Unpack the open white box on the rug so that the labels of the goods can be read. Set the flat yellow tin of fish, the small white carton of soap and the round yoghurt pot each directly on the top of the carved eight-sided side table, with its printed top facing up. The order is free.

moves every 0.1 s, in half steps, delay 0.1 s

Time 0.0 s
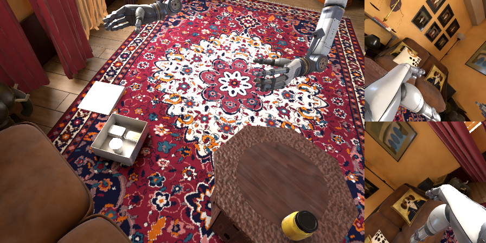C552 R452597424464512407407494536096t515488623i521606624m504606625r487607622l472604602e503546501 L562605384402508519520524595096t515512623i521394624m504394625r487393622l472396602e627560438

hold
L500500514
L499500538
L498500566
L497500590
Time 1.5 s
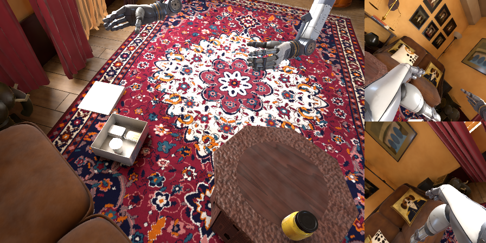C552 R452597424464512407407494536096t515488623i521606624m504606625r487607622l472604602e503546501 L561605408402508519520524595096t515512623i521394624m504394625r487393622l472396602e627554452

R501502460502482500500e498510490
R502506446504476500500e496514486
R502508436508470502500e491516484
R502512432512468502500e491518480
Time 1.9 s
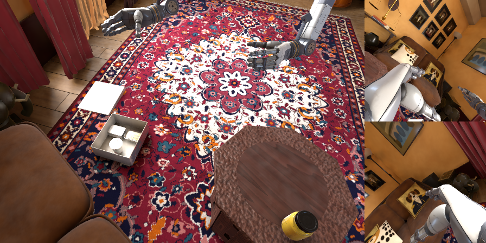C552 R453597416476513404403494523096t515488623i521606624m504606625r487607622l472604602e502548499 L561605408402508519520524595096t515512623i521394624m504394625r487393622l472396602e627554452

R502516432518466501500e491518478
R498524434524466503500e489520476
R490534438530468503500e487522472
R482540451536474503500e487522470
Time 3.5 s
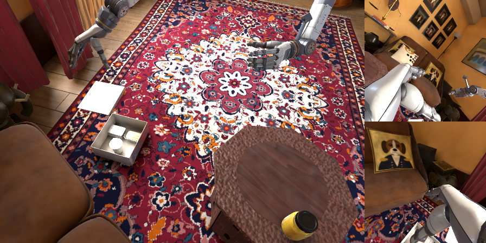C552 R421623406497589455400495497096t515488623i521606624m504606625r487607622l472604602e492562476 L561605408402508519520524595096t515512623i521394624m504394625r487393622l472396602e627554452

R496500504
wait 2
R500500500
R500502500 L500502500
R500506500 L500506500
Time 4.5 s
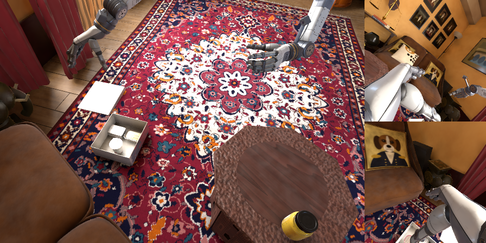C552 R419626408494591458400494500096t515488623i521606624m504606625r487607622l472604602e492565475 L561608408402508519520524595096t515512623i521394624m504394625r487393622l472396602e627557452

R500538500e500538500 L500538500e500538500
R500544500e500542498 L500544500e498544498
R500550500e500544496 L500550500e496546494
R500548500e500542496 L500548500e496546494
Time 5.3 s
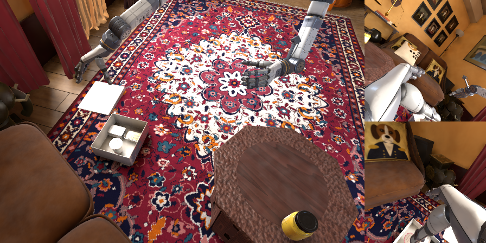C552 R419645408494591458400494500096t515488623i521606624m504606625r487607622l472604602e492582475 L561627408402508519520524595096t515512623i521394624m504394625r487393622l472396602e626575451

R500542500e500542500 L500542500e500542500
R500538500e500540500 L500538500e502540502
R500540500e500542500 L500540500e502540500
R500542500e500540500 L500542500e500542498
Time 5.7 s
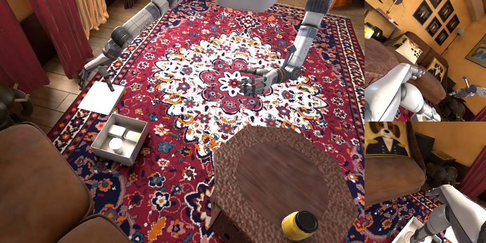C552 R419653408494591458400494500096t515488623i521606624m504606625r487607622l472604602e492591475 L561636408402508519520524595096t515512623i521394624m504394625r487393622l472396602e626584451

R500542500e500540500 L500542500e500542500
R500538500e500540500 L500538500e500540502
R500538500e500540502 L500538500e500540502
R500542500e500540500 L500542500e500542498
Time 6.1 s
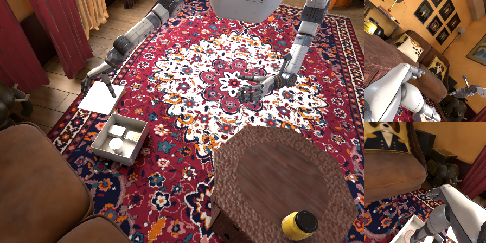C552 R419662408494591458400494500096t515488623i521606624m504606625r487607622l472604602e492600475 L561645408402508519520524595096t515512623i521394624m504394625r487393622l472396602e626593451

R500542500e500542500 L500544500e500542498
R500538500e500540500 L500540500e500540500
R500540500e500540500 L500540500e500540502
R500540500e500540500 L500538500e500540502
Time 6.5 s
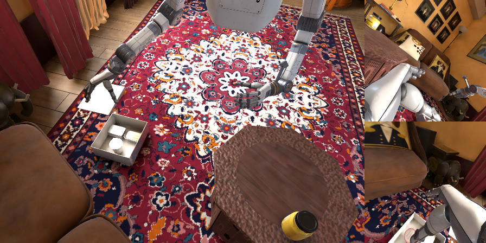C552 R419671408494591458400494500096t515488623i521606624m504606625r487607622l472604602e492609475 L561654408402508519520524595096t515512623i521394624m504394625r487393622l472396602e626602451

R500538500e500540500 L500538500e502538500
R500538500e500540500 L500540500e502540500
R500542500e500542500 L500542500e500542498
R500542500e500542500 L500542500e500542500
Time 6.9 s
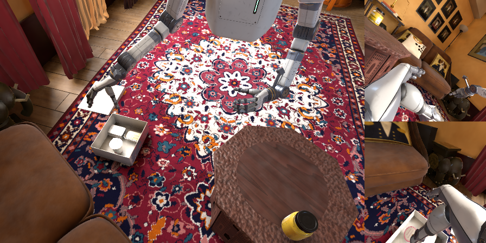C552 R419680408494591458400494500096t515488623i521606624m504606625r487607622l472604602e492618475 L561662408402508519520524595096t515512623i521394624m504394625r487393622l472396602e626611451

R500544500e500542500 L500542500e498542500
R500542500e500542500 L500542500e500542500
R500540500e500540500 L500540500e500542500
R500538500e500540500 L500540500e500540500
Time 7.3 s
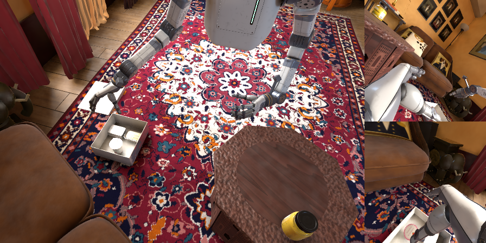C552 R419689408494591458400494500096t515488623i521606624m504606625r487607622l472604602e492627475 L561672408402508519520524595096t515512623i521394624m504394625r487393622l472396602e626620451

R500540500e500540500 L500540500e500540500
R500542500e500542500 L500542500e500542500
R500540500e500540500 L500540500e500540500
R500540500e500540500 L500540500e500540500
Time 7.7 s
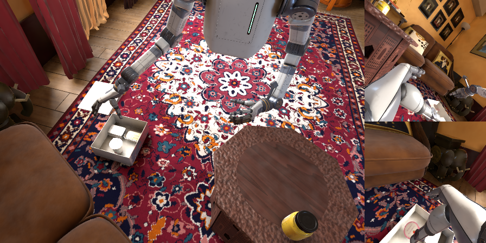C552 R419698408494591458400494500096t515488623i521606624m504606625r487607622l472604602e492636475 L561680408402508519520524595096t515512623i521394624m504394625r487393622l472396602e626629451

R500542500e500540500 L500540500e500540500
R500538500e500540500 L500538500e502540502
R500538500e500540500 L500540500e500540500
R500540500e500540500 L500540500e500540500
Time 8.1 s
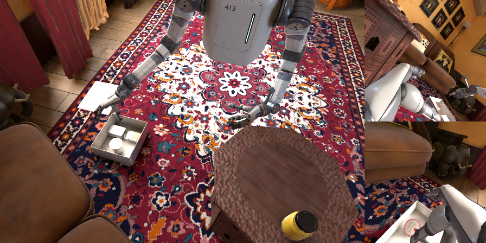C552 R419707408494591458400494500096t515488623i521606624m504606625r487607622l472604602e492645475 L561689408402508519520524595096t515512623i521394624m504394625r487393622l472396602e626638451

R500540500e500540500 L500538500e500538500
R500540500e500540500 L500540500e500540500
R500538500e500540502 L500540500e500540500
R500534500e498540504 L500534500e504538504
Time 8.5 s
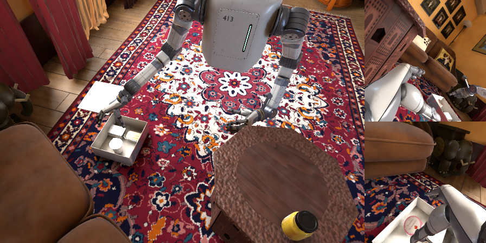C552 R419716408494591458400494500096t515488623i521606624m504606625r487607622l472604602e492653475 L561698408402508519520524595096t515512623i521394624m504394625r487393622l472396602e626646451

R500528500e498538506 L500528500e506532508
R500522500e498528504 L500522500e504526506
R500516500e500516500 L500514500e502516502
R500508500e500508498 L500508500e500508498
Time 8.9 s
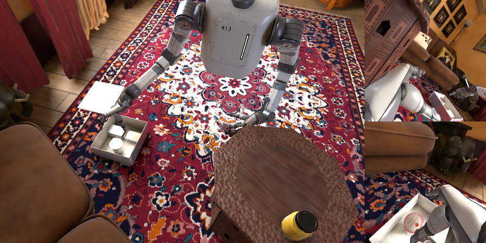C552 R419722408494591458400494500096t515488623i521606624m504606625r487607622l472604602e492661475 L561704408402508519520524595096t515512623i521394624m504394625r487393622l472396602e627654452

R500504500
hold
hold
R500506500 L500506500
R500518500e500516500 L500518500e500518500
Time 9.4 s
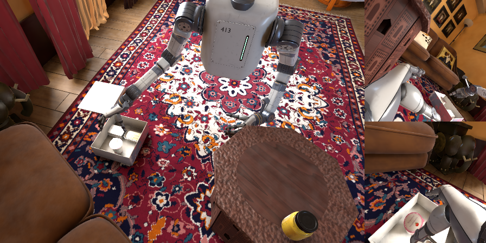C552 R419723408494591458400494500096t515488623i521606624m504606625r487607622l472604602e492662475 L561705408402508519520524595096t515512623i521394624m504394625r487393622l472396602e627654452

R500534500e500534502 L500532500e500534502
R500542500e500544502 L500542500e500542502
R500540500e500542502 L500540500e502542500
R500530500e500532502 L500530500e502530500
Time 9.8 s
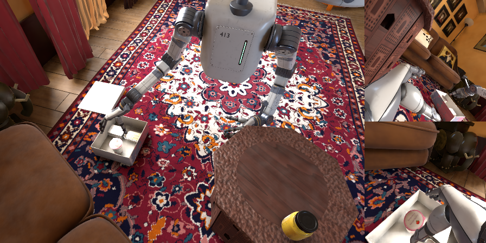C552 R419729408494591458400494500096t515488623i521606624m504606625r487607622l472604602e492668475 L561712408402508519520524595096t515512623i521394624m504394625r487393622l472396602e627661452

hold
hold
hold
hold
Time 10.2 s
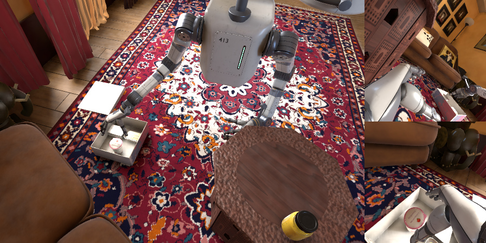C552 R419733408494591458400494500096t515488623i521606624m504606625r487607622l472604602e492672475 L561715408402508519520524595096t515512623i521394624m504394625r487393622l472396602e627664452

hold
R498518500t500505501i500495501m500495500r500495500l500497502
R496534498
R496548494i500496501m500495500r500495500l500497502
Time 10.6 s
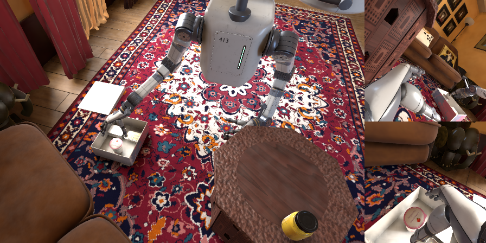C552 R419735408494591459400494500096t515491624i521602625m504604625r488604622l472603603e492672475 L561715408402508519520524595096t515512623i521394624m504394625r487393622l472396602e627664452

R496556490t500505501i500497500m500499500
R498556486502502502500t500501500i500499500m500499500
R499550484
R499542484500500500500
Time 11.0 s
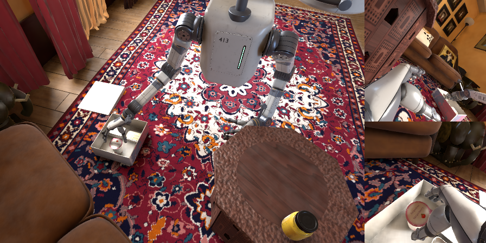C552 R418747405494591459400494501090t515495624i521599625m504601625r488601622l472601604e492675466 L561715408402508519520524595096t515512623i521394624m504394625r487393622l472396602e627664452

R498532486i500501500
R500524490
R502518492
R500510496
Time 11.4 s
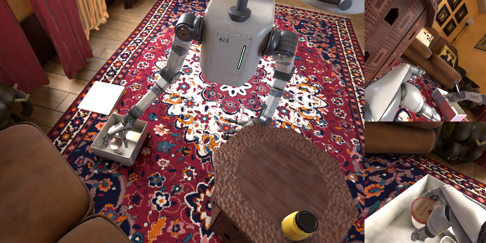C552 R418754402494591459400494501092t515494624i521600625m504601625r488601622l472601604e491676458 L561715408402508519520524595096t515512623i521394624m504394625r487393622l472396602e627664452

hold
hold
hold
Rt500513500i500488500m500488500r500488500l501491504
hold
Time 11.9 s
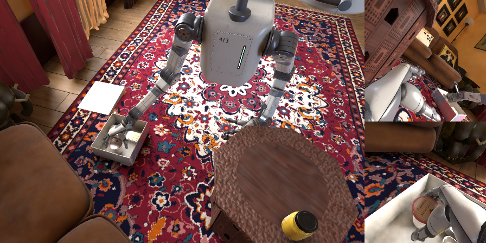C552 R418754402494591459400494501091t515494624i521600625m504600625r488600622l472601604e491676457 L561715408402508519520524595096t515512623i521394624m504394625r487393622l472396602e627664452

Rt500512500i500489500m500488500r500489500l500490504
Rt500512500i500489500m500488500r500488500l500490502
Rt500513500i500488500m500488500r500488500l500486501
Rt500507500i500489500m500488500r500488500l500488500
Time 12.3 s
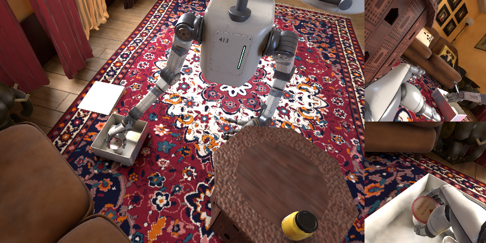C552 R418754402494591459400494501057t515511625i521583626m504583625r488583622l473586610e491676457 L561715408402508519520524595096t515512623i521394624m504394625r487393622l472396602e627664452

Rt500499500i500500499m500498500r500495500l500495500
Rt500508499i500498499r500499500
Rt501518498i500495499m500499499l500501500
Rt501523497i500491500m500496499
R500492500t501520497
